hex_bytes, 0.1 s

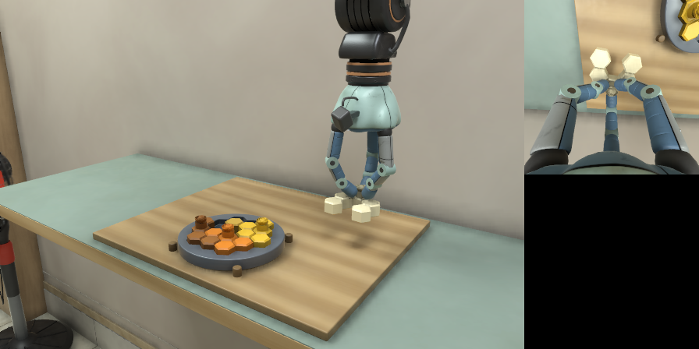R 144 208 599, 1 100 0, -47 0 88, 11, tips 0 -13 146, 12 6 146, -13 7 146. Camera 303, 0 30 95, 100 1 0

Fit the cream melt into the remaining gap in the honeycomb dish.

8A589D7FB7FD7FA636FFF800800800800800800800800800
